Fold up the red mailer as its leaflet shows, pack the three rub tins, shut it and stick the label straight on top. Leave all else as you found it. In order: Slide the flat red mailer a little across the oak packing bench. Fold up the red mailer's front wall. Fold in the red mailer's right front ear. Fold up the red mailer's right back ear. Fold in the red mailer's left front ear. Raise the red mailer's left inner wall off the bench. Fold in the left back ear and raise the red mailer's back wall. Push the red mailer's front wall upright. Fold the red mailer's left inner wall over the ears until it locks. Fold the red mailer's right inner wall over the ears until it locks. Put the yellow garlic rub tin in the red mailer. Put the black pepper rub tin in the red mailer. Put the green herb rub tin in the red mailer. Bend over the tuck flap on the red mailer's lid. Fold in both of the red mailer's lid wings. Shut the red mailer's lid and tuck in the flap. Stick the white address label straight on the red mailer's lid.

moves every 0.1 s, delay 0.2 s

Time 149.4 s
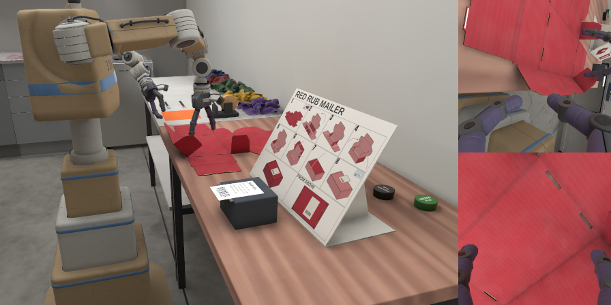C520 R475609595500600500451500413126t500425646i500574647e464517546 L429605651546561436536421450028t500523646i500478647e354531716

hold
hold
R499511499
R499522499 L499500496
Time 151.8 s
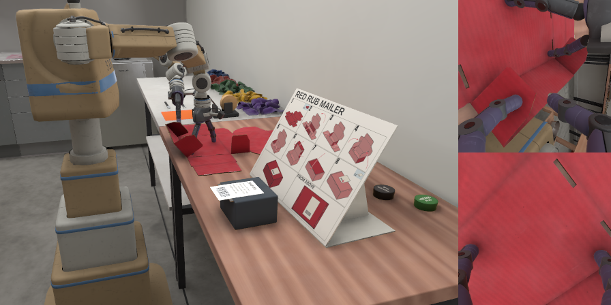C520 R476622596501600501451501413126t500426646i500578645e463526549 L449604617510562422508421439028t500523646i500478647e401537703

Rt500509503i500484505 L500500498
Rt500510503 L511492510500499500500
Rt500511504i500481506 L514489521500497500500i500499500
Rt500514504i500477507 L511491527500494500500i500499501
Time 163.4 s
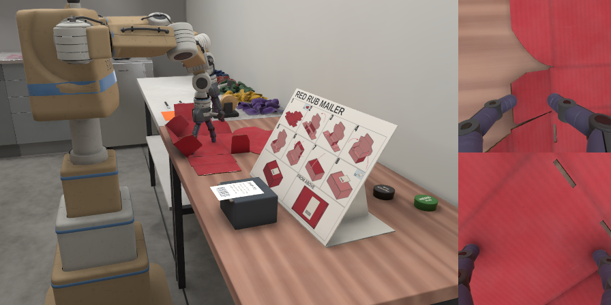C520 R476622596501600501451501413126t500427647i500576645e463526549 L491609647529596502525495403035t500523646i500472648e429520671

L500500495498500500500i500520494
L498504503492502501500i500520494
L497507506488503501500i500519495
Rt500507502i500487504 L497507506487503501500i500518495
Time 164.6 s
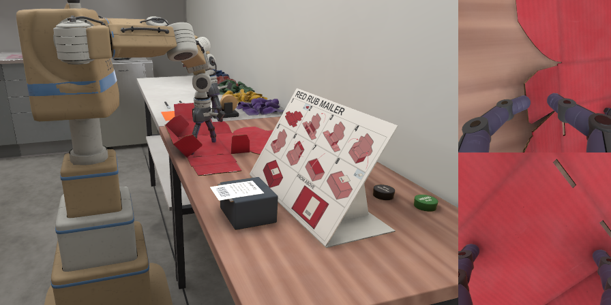C520 R476622596501600501451501413126t500427646i500576645e463526549 L489614655523593472520467408018t500523646i500488644e423526683

Rt500507503i500487505 L498505505494500500500i500496501
Rt500508503i500486505 Li500491502
Li500491502
hold
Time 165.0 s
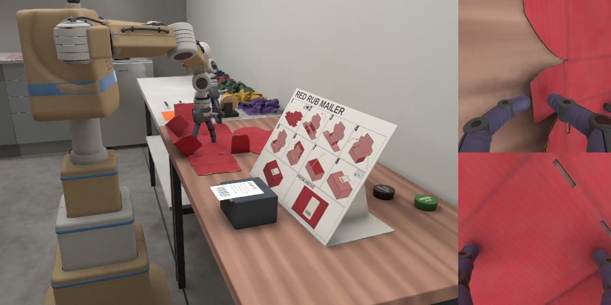C520 R476622596501600501451501413126t500427647i500576645e463526549 L489616657521590463519458411021t500523646i500485645e422530684

L500500499500500500500i500496501
L501505497497500500500i500498500
L502509494494501500500
L502507491
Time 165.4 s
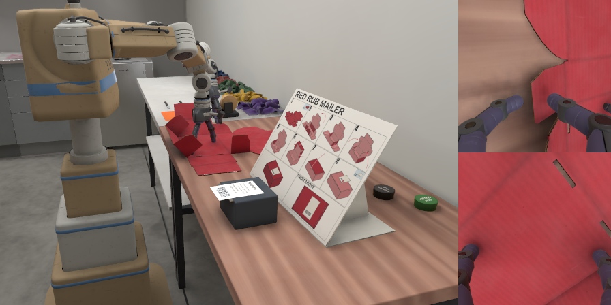C520 R476622596501600501451501413126t500427647i500576645e463526549 L489617657521590461519457412028t500523646i500478647e422531684

L502502489498500499500
L502498488
L502496488501500500500
L503490485505500500500
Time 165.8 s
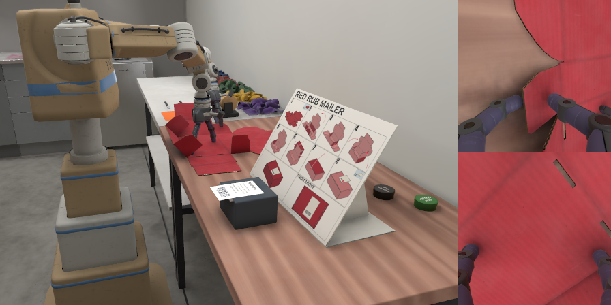C520 R476622596501600501451501413126t500427647i500576645e463526549 L490619653522587457519453414028t500523646i500478646e423533682

L504486482509499500500
L504484480514498499500
L504486478518497498500
L504491478519497497500
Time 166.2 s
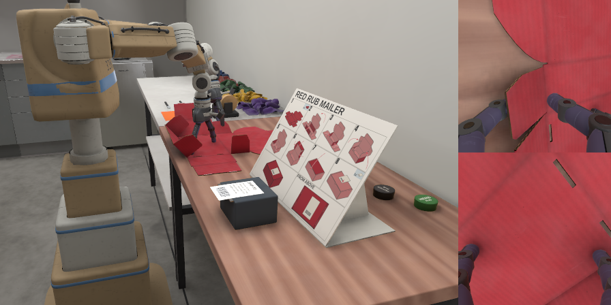C520 R476622596501600501451501413126t500427647i500576645e463526549 L492615647523592468520464409029t500523646i500477647e426528678

L504496480517497497500i500502500
L502498487511498498500i500503500
hold
Li500504499
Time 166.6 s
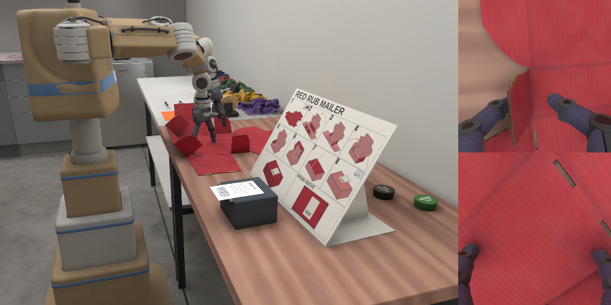C520 R476622596501600501451501413126t500427647i500576645e463526550 L494613640527596491522485404031t500523646i500476647e430524669

hold
hold
Li500504499
L500500498
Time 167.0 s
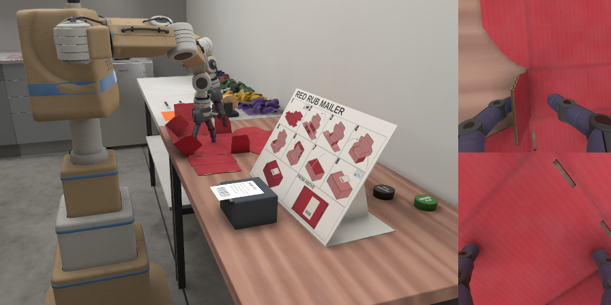C520 R476622596501600501451501413126t500427647i500576645e463526549 L494613640527596492522485404029t500523646i500477647e430524669

hold
L499500499
hold
hold
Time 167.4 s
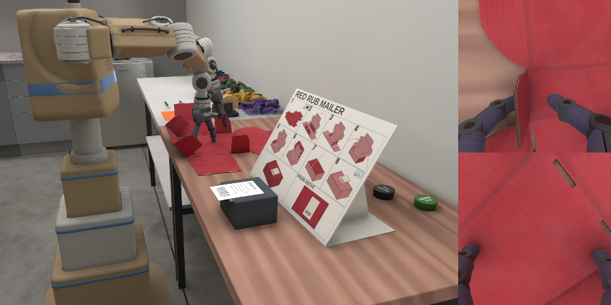C520 R476622596501600501451501413126t500427647i500576645e463526549 L494613640527596492522485404028t500523646i500479646e430524668

hold
L501500499503499499500t500495500i500501500
L502502499506498499500i500499500
L503503499507498499500t500495500
L503502500507498499500t500495500
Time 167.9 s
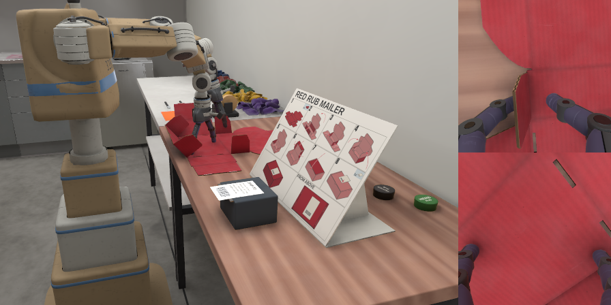C520 R476622596501600501451501413126t500427647i500576645e463526549 L494614640528596496524489403025t500519646i500478647e431524666

L503502500507499499500t500495500
L503502500507499498500t500495500
Lt500495500
L500499499502499500500t500495500i500501500
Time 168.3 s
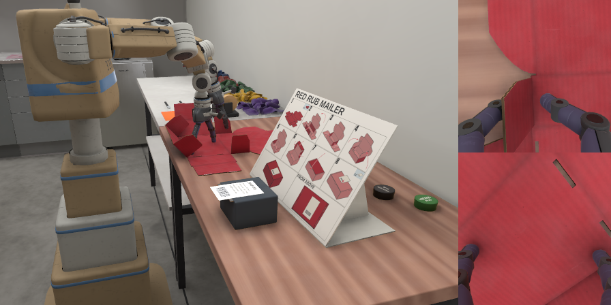C520 R476622596501600501451501413126t500427647i500576645e463526549 L496615640530595506526498403020t500513646i500476647e433525660

Lt500495500
Lt500495500i500501500
Lt500497498i500507498
Lt500489493i500522492
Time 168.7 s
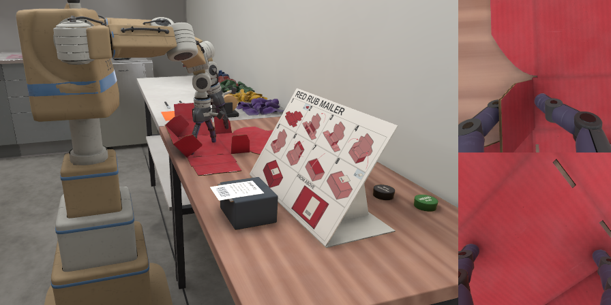C520 R476622596501600501451501413126t500427647i500576645e463526550 L496616641530595508526500404014t500507646i500476647e433525659

L497497498500500499500t500480487i500536482
L493494496501500498500t500477484i500540476
L489492495501500496500i500535478
L485492493501501496500t500478485i500536477
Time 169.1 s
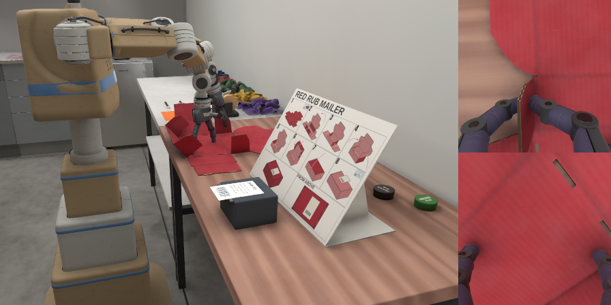C520 R476622596501600501451501413126t500427647i500576645e463526549 L495615640531595509527500404000t500500642i500487644e433524661

L482492492501501496500
L481493491501500496500
L479495490501500497500
L478498491501500497500
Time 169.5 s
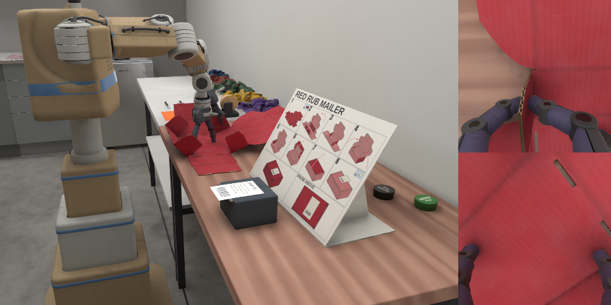C520 R476622596501600501451501413126t500427647i500577645e463526549 L490611638539592510526500403000t500499642i500486644e431522666

L479501491500500498500
L479504491500500499500
L479507492
L480509494
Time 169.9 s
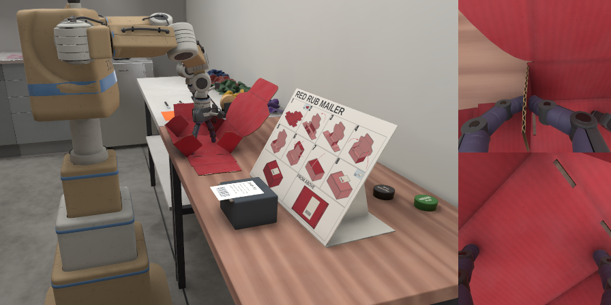C520 R476622596501600501451501413126t500427647i500577645e463526549 L483610636544589512526500404000t500499642i500486644e430521668

L483511495
L486512496e501504499
L490509497e501502499
hold
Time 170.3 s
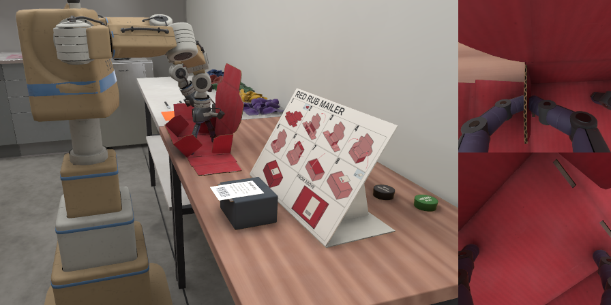C520 R476622596501600501451501413126t500427647i500576645e463526549 L476614634544589512526500403000t500499642i500486644e430523668

hold
hold
R496496496t500507502i500487504
R494482496t500498498i500497501
